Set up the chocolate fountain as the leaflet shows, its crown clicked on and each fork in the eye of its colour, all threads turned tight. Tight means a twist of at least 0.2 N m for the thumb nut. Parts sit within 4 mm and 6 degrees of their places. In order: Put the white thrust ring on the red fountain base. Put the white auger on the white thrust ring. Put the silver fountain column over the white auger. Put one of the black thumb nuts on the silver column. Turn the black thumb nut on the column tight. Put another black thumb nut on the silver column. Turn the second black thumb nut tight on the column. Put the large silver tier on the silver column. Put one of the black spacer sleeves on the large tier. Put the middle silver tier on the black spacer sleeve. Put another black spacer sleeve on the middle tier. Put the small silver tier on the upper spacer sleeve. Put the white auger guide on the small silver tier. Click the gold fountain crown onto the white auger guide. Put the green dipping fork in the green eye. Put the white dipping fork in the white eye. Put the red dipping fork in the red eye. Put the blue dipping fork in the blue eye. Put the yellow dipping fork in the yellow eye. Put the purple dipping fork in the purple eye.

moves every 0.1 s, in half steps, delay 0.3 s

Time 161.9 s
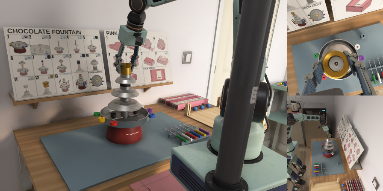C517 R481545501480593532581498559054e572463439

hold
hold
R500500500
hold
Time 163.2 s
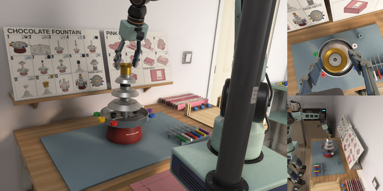C517 R483537498482593533581495559074e573460433

R593506527486500492465
R609528533482500491500e554518522
R612546527482500491500e555522525
R598570513486502492500e550518515
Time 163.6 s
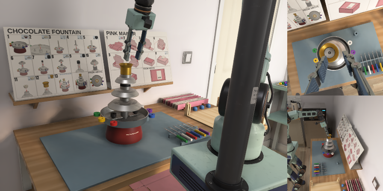C517 R494530498484595528581496558030e580460431

R578590497491502495500e544514504
R549604478e532508495
R531612465500500500500
R529614462
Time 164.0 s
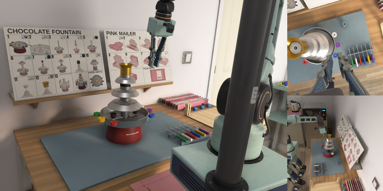C517 R516542502489598517581499558016e592464434

R541612464
R556606470496500499500e523510507
R568602474493500497500e528518517
R572600478491500496500e526522523
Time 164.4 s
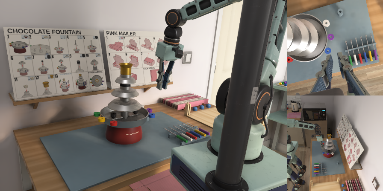C517 R524566495489598517581499558016e595464432

R573598483491500495500e524524528
R559590490e516526536
R543580499497500497500e509526538
R525558501
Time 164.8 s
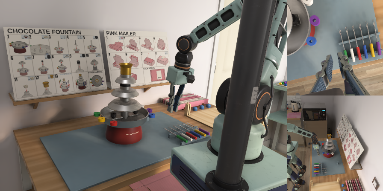C517 R537586490490599512581501558016e600468436

R514536503
R506518500
R502508501
R502504501
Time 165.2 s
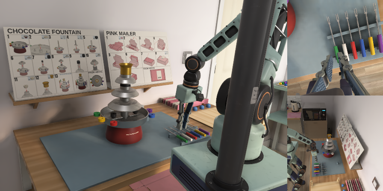C517 R546603489492599509581501559016e603474443

hold
hold
hold
R499512502500502500500
